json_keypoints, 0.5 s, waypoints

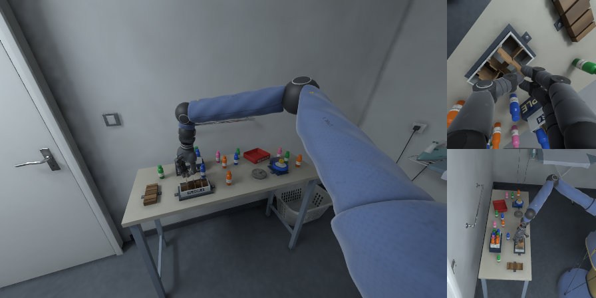R 855 -66 109, 17 9 -98, 73 66 19, 0, tips 0 -6 176, 15 7 178, -15 5 177. Base. Head -19 26. Camera 145 -34 598, 85 -29 -44, -33 -94 0
{"arm": {"points": [834.2, -77.0, 226.6, 847.4, -73.0, 107.0, 862.0, -59.8, 110.7], "thumb": [0.0, -6.3, 175.7], "index": [15.2, 7.4, 177.9], "middle": [-15.2, 4.8, 176.9]}, "base": [0.0, 0.0, 0.000], "head": [-0.334, 0.453]}

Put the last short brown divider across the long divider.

{"arm": {"points": [834.9, -77.3, 185.7, 848.1, -73.3, 66.0, 862.6, -60.1, 69.8], "thumb": [0.0, 0.7, 172.7], "index": [15.2, -0.9, 174.3], "middle": [-15.2, 0.2, 174.3]}}
